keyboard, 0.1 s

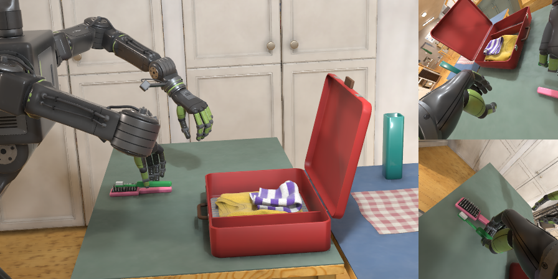R -204 612 1734, 7 100 0, -3 0 100, 11, tips 16 35 124, 21 61 125, 4 60 125, -12 58 122, -28 58 109. L -72 527 1890, 8 100 0, -77 6 63, 30, tips 15 -24 124, 21 -69 125, 4 -70 125, -12 -70 122, -28 -72 109. Base. Camera 672, -1 28 96, 100 5 0

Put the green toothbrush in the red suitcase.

R> r2 s1 x11
